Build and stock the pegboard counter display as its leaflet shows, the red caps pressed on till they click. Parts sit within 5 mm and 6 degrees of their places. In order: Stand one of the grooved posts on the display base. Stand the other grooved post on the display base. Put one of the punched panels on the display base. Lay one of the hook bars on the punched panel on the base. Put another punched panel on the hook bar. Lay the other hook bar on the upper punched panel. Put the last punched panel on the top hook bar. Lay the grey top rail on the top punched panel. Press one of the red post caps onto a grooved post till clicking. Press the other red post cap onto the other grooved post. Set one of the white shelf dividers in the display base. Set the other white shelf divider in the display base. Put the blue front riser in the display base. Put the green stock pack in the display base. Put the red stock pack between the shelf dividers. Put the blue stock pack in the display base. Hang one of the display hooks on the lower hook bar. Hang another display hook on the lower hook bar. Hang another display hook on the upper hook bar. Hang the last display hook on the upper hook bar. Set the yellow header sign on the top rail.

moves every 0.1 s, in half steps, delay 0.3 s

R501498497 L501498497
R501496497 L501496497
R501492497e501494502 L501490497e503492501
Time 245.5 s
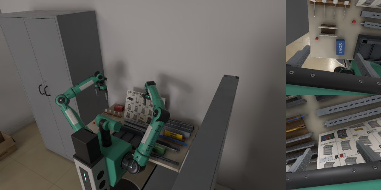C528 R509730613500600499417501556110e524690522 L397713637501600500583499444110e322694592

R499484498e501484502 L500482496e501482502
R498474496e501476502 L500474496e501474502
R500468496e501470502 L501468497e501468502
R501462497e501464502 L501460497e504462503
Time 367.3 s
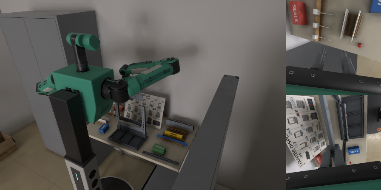C528 R464683591507599512452514414008e544609548 L377744649519593531454536419036e280670606

R497520495
R500516496
R500514496e501504502
R500512496
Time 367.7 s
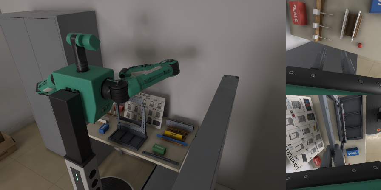C528 R463689589507599512452514414008e543613549 L377744649519593531454536419036e280670606

R500508496
R499504494
R499500489
R499498489
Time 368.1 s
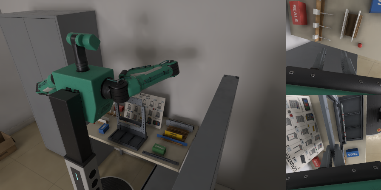C528 R463693589507599512452514414008e543614550 L377743649519593531454536419036e280670606

R497498490
R498500496492500506500
R500504504485500510500
R503504505488500508500
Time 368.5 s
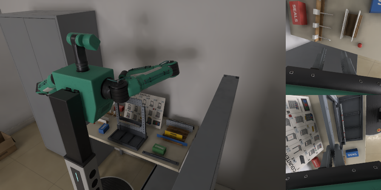C528 R462693588507599512452514414008e543615550 L377744649519593531454536419036e280670606

R504504503494500505500
R504504500493500503500
R504504500495500503500
R502502499
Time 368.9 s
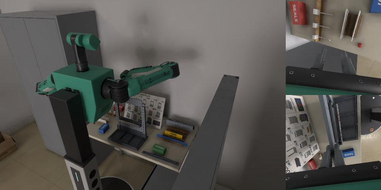C528 R462694589502600504451505413008e544617550 L377744649519593531454536419036e280670606

R501500497
R501498497500500500500
hold
R500500496
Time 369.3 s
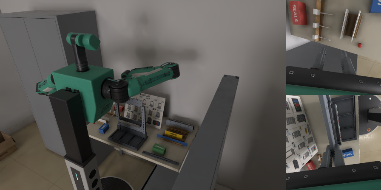C528 R463695589500600501451501413008e544618549 L377743649519593531454536419036e280670606

R500512496
R501528497
R501544497
R501558497e495534509
R501566497e492534511
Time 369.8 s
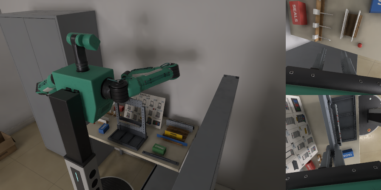C528 R463698589500600501451501413008e544619550 L377743649519593531454536419036e280670606

R501568497
R501566497
R501564497
R500564496
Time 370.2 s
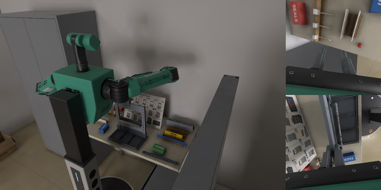C528 R463711589500600500451501413008e543626551 L377744649519593531454536419036e280670606

R500562496
R500552496
R501540497
R501526497e493512503
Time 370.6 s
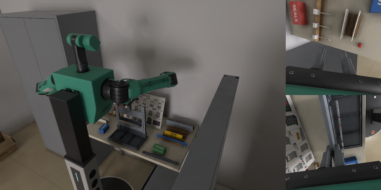C528 R463726589500600500451500413008e541636552 L377743649519593531454536419036e280670606

R501516497
R501508497
hold
hold
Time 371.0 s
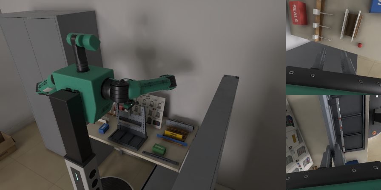C528 R463734589500600500451501413008e540641553 L377743649519593531454536419036e280670606

hold
R501498497
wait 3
R501500497500500500513
hold
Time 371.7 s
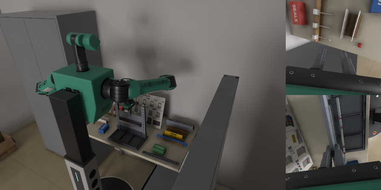C528 R463735589500600501451501413008e540642553 L377744649519593531454536419036e280670606

hold
hold
hold
hold
R501492497
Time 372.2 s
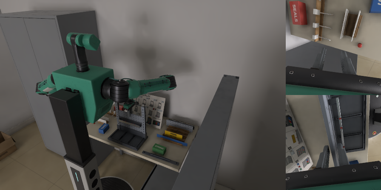C528 R463735589500600500451500413021e540642553 L377743649519593531454536419036e280670606

R500478496
R500466496
R500462496
R505464497500504500500
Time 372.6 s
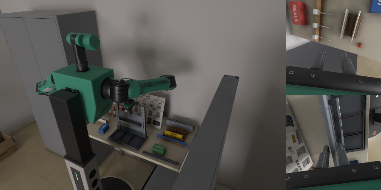C528 R463735589500600500451500413021e540641553 L377744649519593531454536419036e280670606

R513472498500510500500
R526480499501518502500
R542484500501528502500
R555486500503534501500
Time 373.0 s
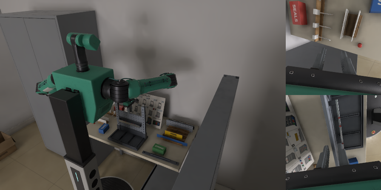C528 R463728589500600501451501413021e541637552 L377744649519593531454536419036e280670606

R563486501503534501500e530486452
R563488501504536503500e528486451
R561492502504538503500
R559494503504536500500
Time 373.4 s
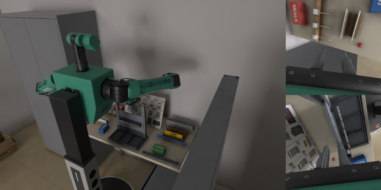C528 R471723590500600501435501424021e547635545 L377744649519593531454536419036e280670606

R558496501504536500500
R556498502505536502500
R553498504505536502500
R550498503504536503500
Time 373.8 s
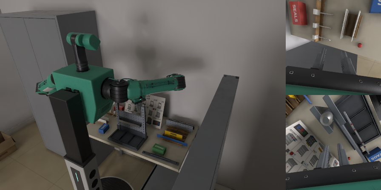C528 R485722591499600504416502445021e553633533 L377743649519593531454536419036e280670606

R548500503504536503500
R544502503505536502500
R542504504506536504500e509500472
R542504504506536504500
